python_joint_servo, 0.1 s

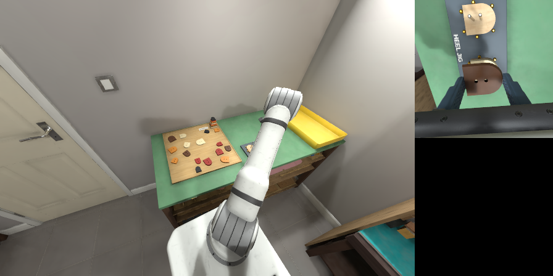R joints 54 51 74 0 55 -139, 445 -537 929, 0 0 -100, 100 -9 0, 61. Torso joints 544. Base. Head -25 45. Camera -3 116 1578, 64 -30 -71, -42 -91 0
arm.servo_j([0.948, 0.896, 1.290, -0.003, 0.954, -2.430])
arm.gripper.move(0.061)
torso.move(0.544)
base.move(0.000, 0.000, 0.000)
head.move(-0.434, 0.785)

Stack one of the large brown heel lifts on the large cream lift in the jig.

arm.servo_j([0.960, 0.927, 1.239, -0.003, 0.973, -2.442])
arm.gripper.move(0.053)
head.move(-0.435, 0.785)
